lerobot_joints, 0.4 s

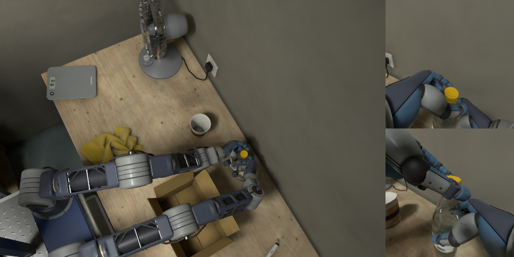R joints 8 78 1 43 -113 -53 132, 921 -60 1020, -16 68 -72, 97 25 2, 54, tips 14 8 105, 17 75 107, 3 74 105, -10 72 103. L joints -27 56 -17 85 11 -24 77, 923 -65 1109, 59 -62 -51, -73 -69 0, 29, tips 16 -11 104, 13 -66 105, 5 -38 57, -9 -36 50. Torso joints 700. Camera 422 -279 2505, 25 27 -93, 87 -48 9
{"right_j1.pos": 7.9, "right_j2.pos": 77.9, "right_j3.pos": 0.8, "right_j4.pos": 43.0, "right_j5.pos": -112.5, "right_j6.pos": -52.7, "right_j7.pos": 131.7, "right_grip.pos": 67, "right_thumb_x.pos": 14.3, "right_thumb_y.pos": 8.1, "right_thumb_z.pos": 104.9, "right_index_x.pos": 16.6, "right_index_y.pos": 75.2, "right_index_z.pos": 107.3, "right_middle_x.pos": 2.7, "right_middle_y.pos": 74.2, "right_middle_z.pos": 105.5, "right_ring_x.pos": -10.3, "right_ring_y.pos": 72.4, "right_ring_z.pos": 102.5, "left_j1.pos": -26.7, "left_j2.pos": 56.2, "left_j3.pos": -17.0, "left_j4.pos": 85.1, "left_j5.pos": 11.4, "left_j6.pos": -24.2, "left_j7.pos": 77.3, "left_grip.pos": 36, "left_thumb_x.pos": 15.6, "left_thumb_y.pos": -10.5, "left_thumb_z.pos": 103.9, "left_index_x.pos": 13.4, "left_index_y.pos": -65.9, "left_index_z.pos": 105.0, "left_middle_x.pos": 4.9, "left_middle_y.pos": -37.7, "left_middle_z.pos": 57.4, "left_ring_x.pos": -8.7, "left_ring_y.pos": -35.6, "left_ring_z.pos": 50.0, "t1.pos": 699.8}

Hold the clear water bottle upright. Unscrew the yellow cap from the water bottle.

{"right_j1.pos": 7.8, "right_j2.pos": 77.9, "right_j3.pos": 0.7, "right_j4.pos": 42.9, "right_j5.pos": -112.6, "right_j6.pos": -53.0, "right_j7.pos": 132.0, "right_grip.pos": 48, "right_thumb_x.pos": 14.4, "right_thumb_y.pos": 37.1, "right_thumb_z.pos": 98.9, "right_index_x.pos": 16.6, "right_index_y.pos": 66.6, "right_index_z.pos": 107.6, "right_middle_x.pos": 3.7, "right_middle_y.pos": 57.9, "right_middle_z.pos": 102.6, "right_ring_x.pos": -10.0, "right_ring_y.pos": 68.2, "right_ring_z.pos": 102.0, "left_j1.pos": -18.9, "left_j2.pos": 53.4, "left_j3.pos": -8.2, "left_j4.pos": 80.4, "left_j5.pos": -5.0, "left_j6.pos": -9.7, "left_j7.pos": 72.2, "left_grip.pos": 40, "left_thumb_x.pos": 13.6, "left_thumb_y.pos": -8.3, "left_thumb_z.pos": 104.3, "left_index_x.pos": 12.6, "left_index_y.pos": -70.2, "left_index_z.pos": 105.0, "left_middle_x.pos": 4.9, "left_middle_y.pos": -36.8, "left_middle_z.pos": 61.7, "left_ring_x.pos": -8.7, "left_ring_y.pos": -34.6, "left_ring_z.pos": 53.9, "t1.pos": 699.9}
